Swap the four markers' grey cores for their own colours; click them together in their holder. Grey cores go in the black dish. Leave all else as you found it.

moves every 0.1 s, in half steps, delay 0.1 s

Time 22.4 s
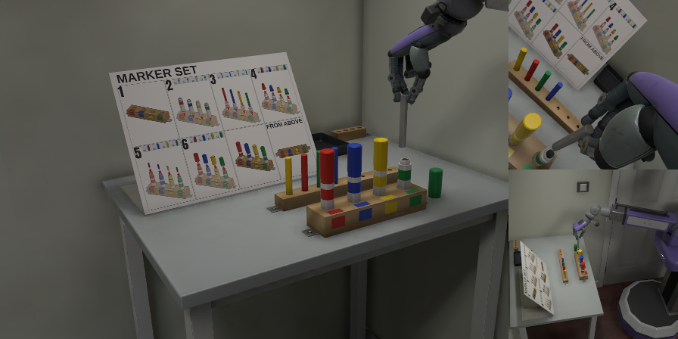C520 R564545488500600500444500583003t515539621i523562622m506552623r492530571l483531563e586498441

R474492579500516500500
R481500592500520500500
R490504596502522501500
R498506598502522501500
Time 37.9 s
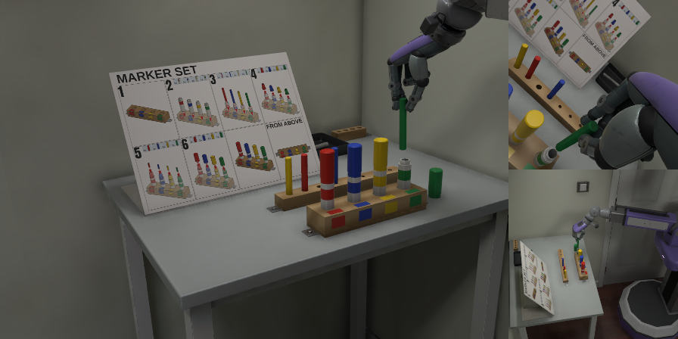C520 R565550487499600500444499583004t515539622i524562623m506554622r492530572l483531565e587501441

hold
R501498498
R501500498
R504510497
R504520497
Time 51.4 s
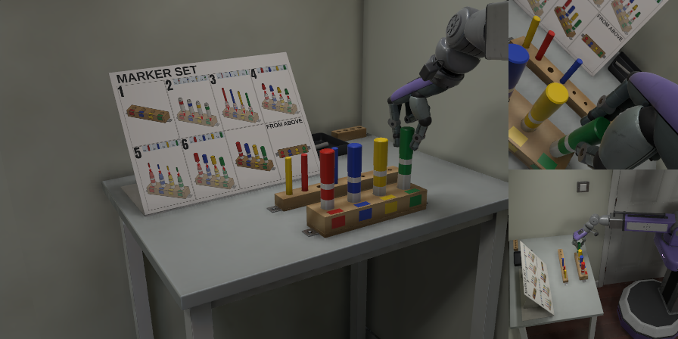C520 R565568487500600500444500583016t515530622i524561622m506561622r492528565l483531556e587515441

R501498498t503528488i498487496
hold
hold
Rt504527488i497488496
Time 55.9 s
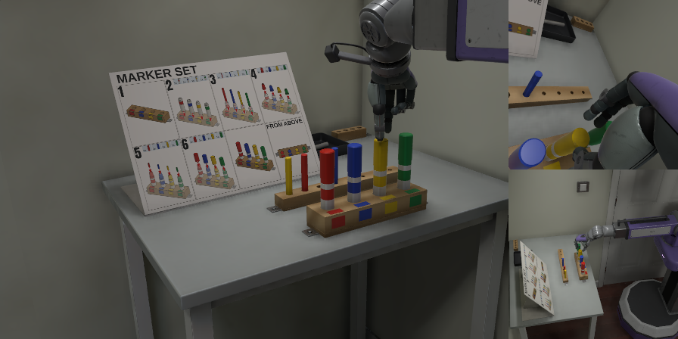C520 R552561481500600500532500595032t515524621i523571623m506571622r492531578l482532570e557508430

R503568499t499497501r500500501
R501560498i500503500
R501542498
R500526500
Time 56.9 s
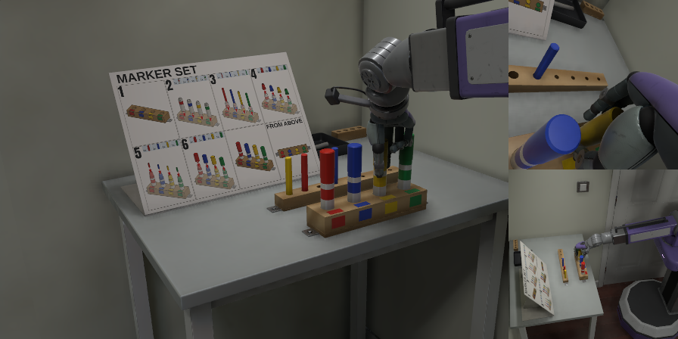C520 R552577481500600500532500595031t515524622i524571623m506570623r492531578l481532570e556523430

Rt500510500i500492500m500491500
Rt500504500i500491500m500496500
Ri500497500m500498500
Rt501507498m500497499r500500499l501500500
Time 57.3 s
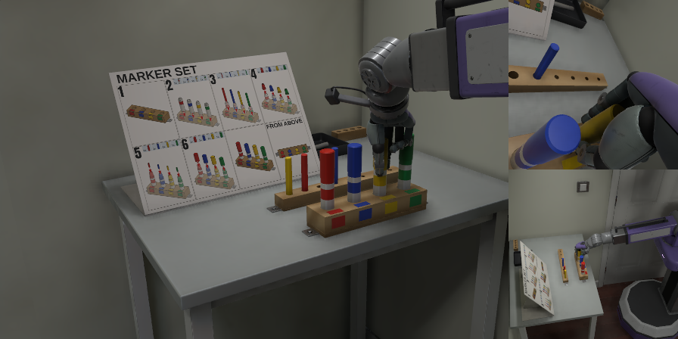C520 R552577481500600500532500595019t515530623i524564623m506564623r492531578l481532570e556522430

Rt503522491i499494498m499491496r500499497l501500497
Rt504531486i498487496m499486494r500499496l502499496
R501498498t504529486i498485495m499485493r500499496
R500496496503500499500t503529486i497484495m500484493r500499496l502499496
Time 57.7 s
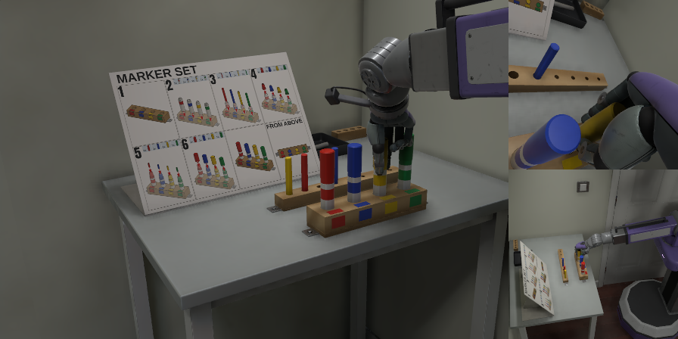C520 R552577481500600500532500595015t515534621i524564623m506563622r492530576l483531567e556522430

R499494493508500498500m500483493r500499496l501499496
R496494486512500495500t504530485i497484495r500499496l501499496
R495496484514500496500m499483492r500499496l501500496
R496498482513500498500t504531484r500499496l501500497
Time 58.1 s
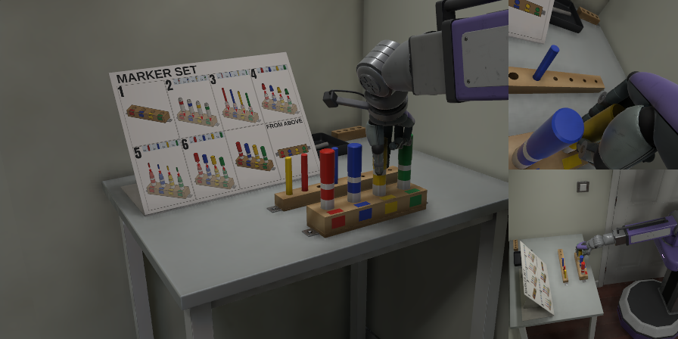C520 R551576479503600506532493594015t515533622i523564623m507563623r492529571l484530562e555523427

R497500485508500498500t504532483i498483494m498482491r500499496l500500497
R494498486t503530484i497481494r500499496
R496496486502500501500t502528486i496479494m498479490r500500496l500501498
R496492486
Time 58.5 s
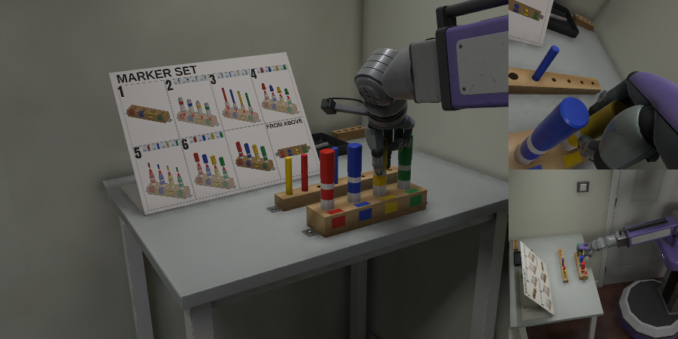C520 R551576478504599511532488594014t516538620i524567623m504565623r492528567l483530558e554525422

R498488487t503524487i497475492m502478489
R497484489500500500500t502523488i497470491m504481491r500501497
R497484489t504527485i497475494m503483492
R492486489
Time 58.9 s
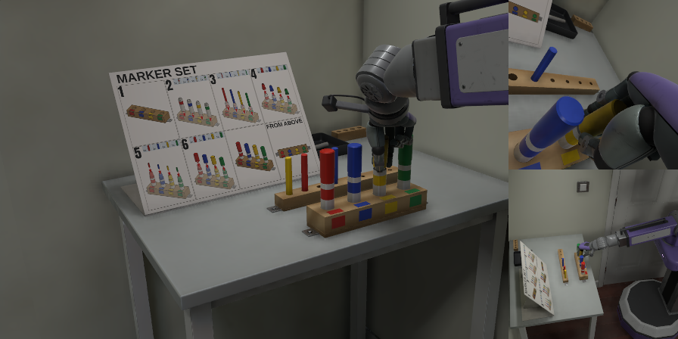C520 R551574477504599512532487594008t515540620i529567623m502559622r492529565l483531557e555523421

R497494494t504514494i495489498m503493497r500500499
R499500502497500501500t502498501i499499500m500502501r500500501
R500506509494500503500t501499500
R503508515489500503500t500499500m500502500
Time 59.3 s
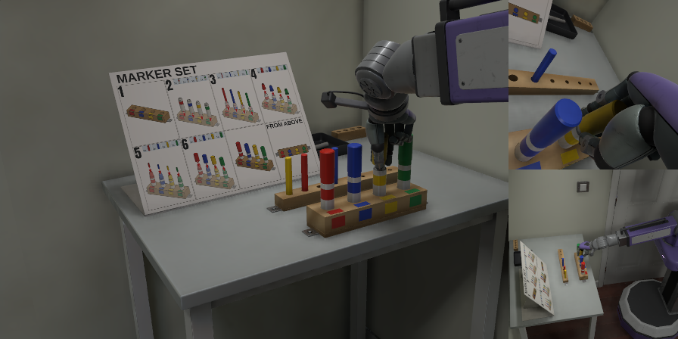C520 R551574476504599511533489594012t516540620i529572624m503561623r492529565l483531557e554522421

R507508517486500504500t500501499i499496499m500500499
R507506517486500506500t500501500i499497500
R507504513488500505500t500498499i499499499m500503500
R504504509i498500500m500504501
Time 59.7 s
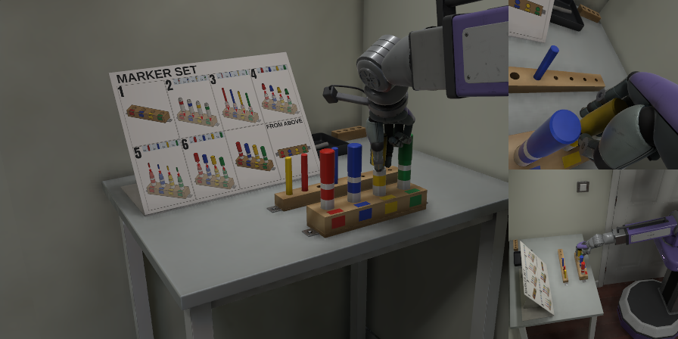C520 R551575479500600501533498594013t516538621i529571624m503561622r492529566l483531557e555522428

R503504504t500497499i499502499m500507501
R502502501t500490501i498506499m501510501r499500503l500500503
Rt500487502i497505499m502508500r499500505l500499506
Rt499491502i497501500m503503500r499502509l499500509
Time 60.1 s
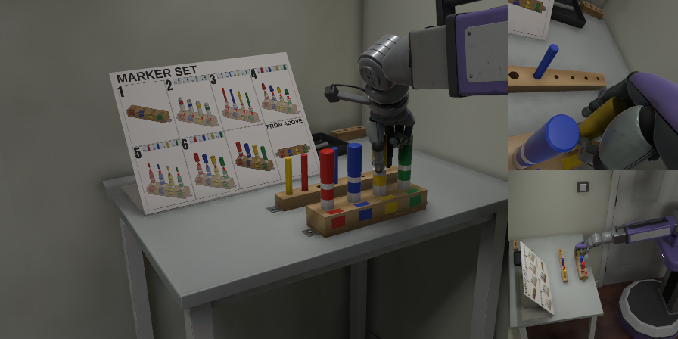C520 R552576480500600500533500594027t516531620i527575623m503570623r492529567l483531559e556522430

Ri498497500l500500505
Rt499499500i499496500r500502505l500501503
R502490501500490500500r500501503l500501502
R502478501500474500500t500499500l500502505
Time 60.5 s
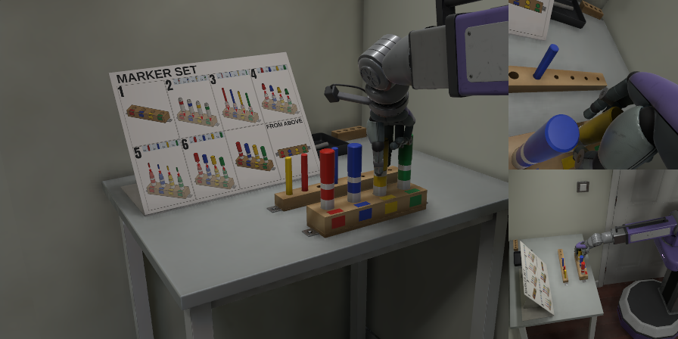C520 R552576480500600500532500595033t515524622i524573623m506572623r491531576l483531565e556522430

R502470501500464500500l500501505
R504468502500460500500r500500501
R502474501502468501500
R503486499502482501500
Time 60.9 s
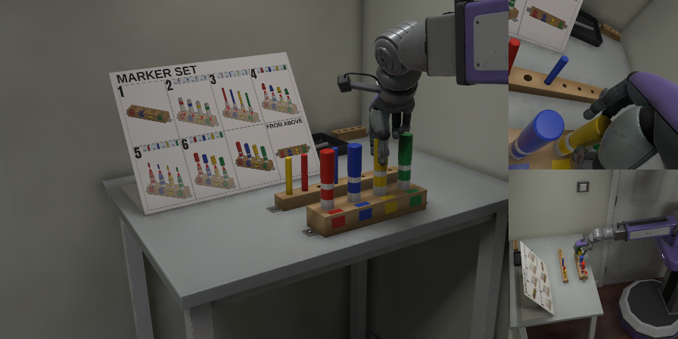C520 R552570481501600500508500600033t515524622i524572623m506571623r491531578l482532570e561517429

hold
hold
hold
Rt500503500i500497500m501497500
Rt500506500i500493500m501493500
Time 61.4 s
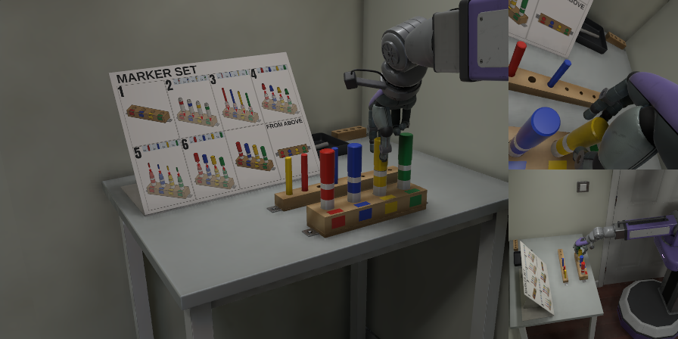C520 R552569481500600500503500600033t515524622i524572623m506571623r491531579l482532570e563516429

Rt500509500i500491500m500491500
Rt500510500i500495500m500495500
Rt500499500i500494499m500499500
Rt500502499i499497500m500497499r500500499
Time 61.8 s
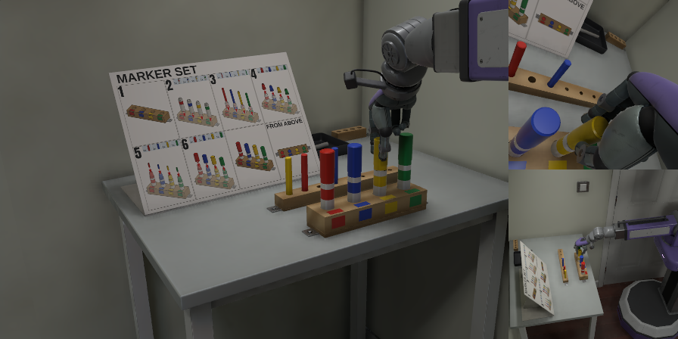C520 R552569481500600500503500600020t515530623i524565623m506565623r491531579l482532570e563516429

Rt501508497i499495499m500494498r500499497l500500498
Rt502515495i499495499m499494498r500499496l501499496
R500494500500492500500t501512496i499496499m500496498r500499496
R500484500500476500500i499495499m500495498r500499496l502499496
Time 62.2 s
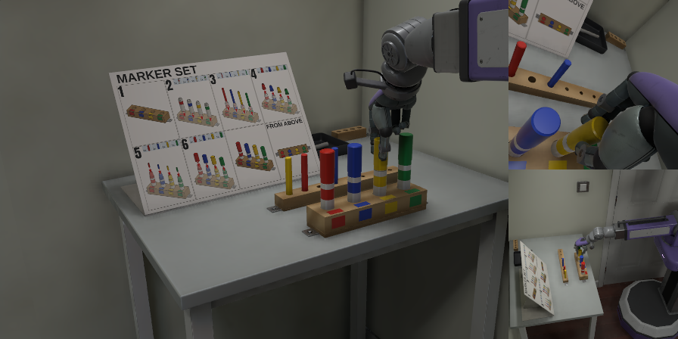C520 R552569481500600500503500600018t515530622i524564623m506563623r492530576l483531567e563516429

R503474499500464500500i499494499m500494498r500499496l501500496
R503468499499458502500t500510497r500499496l501500496
R503472499499466502500t501511497i499493499r500499496l501499496
Rt501513496i499493499m500493498r500499496l501500496
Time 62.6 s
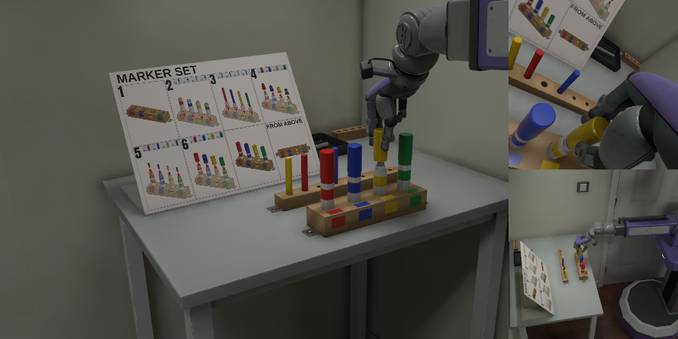C520 R552564481500600500478500598018t515530622i524563623m506563623r492529572l484531562e568513430

Rt501515495m500493497r500499496
R500498500r500499496
Rr500500496l500500498
R501494498500498500500t501514496m499494498
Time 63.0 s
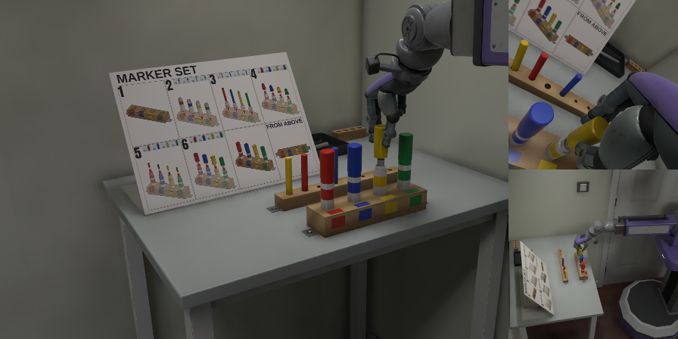C520 R552563481500600500474500597018t515530622i524563623m507563623r492528568l484531558e570511431

R503470499500494500500t501512496i499495499m499495498r500500497
R505444503500488500500t501511497r500500497
R527432514500482500500
R551438527500478500500t500507498i499497499m500497499r500501498l500500501
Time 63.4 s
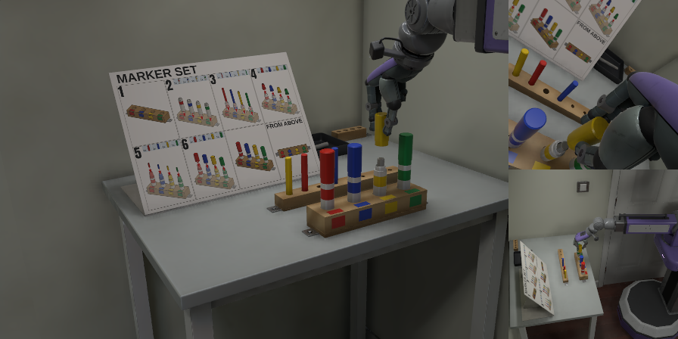C520 R552556481500600500468500595018t515530622i524563623m506563623r492528565l484531556e571507431

R578460541500476500500t500508497l500500502
R594484550500474500500t500509497
R603502553500474500500t501511497i499496499m500496499l500500501
R598514550500476500500
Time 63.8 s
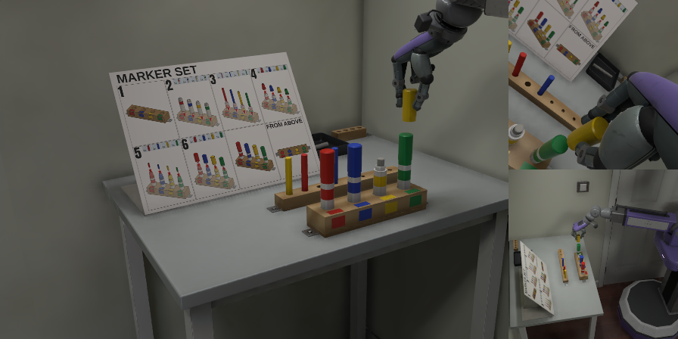C520 R569549490500600500452500588019t515529622i524563623m506563623r492529565l483531557e585500441

R579544539500486500500t501510497
R553576528500494500500
R527600514
R510608503
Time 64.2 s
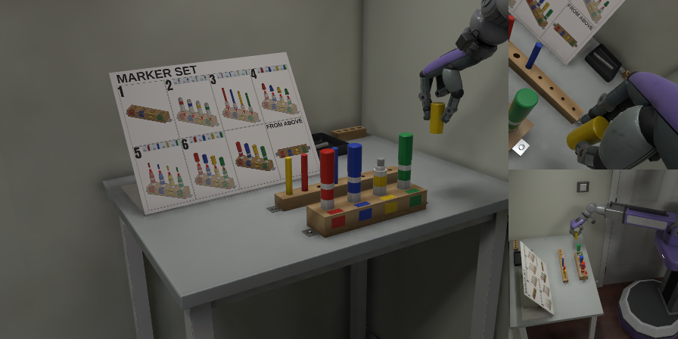C520 R583561498500600500444500583018t515530622i523564623m506564623r492529565l483531557e601507451

R501612498
R499610497
R499594497
R499574497
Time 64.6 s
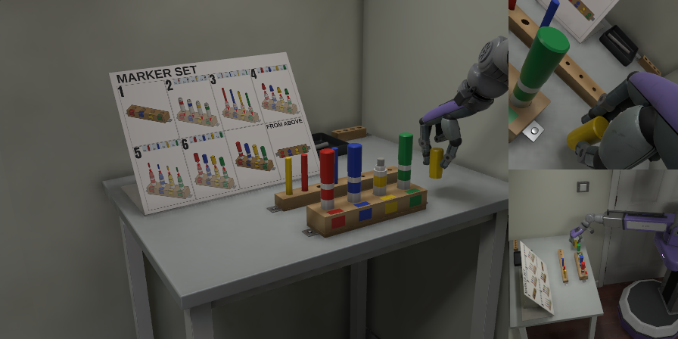C520 R584584498500600500444500583018t515530622i523564623m506564623r492529565l483531557e602526452

R501548498
R501526498t500506498i500496499m500496498
R501510498t500502500i500499500m500499500
Rt499500500i500501500m500501500r500500501
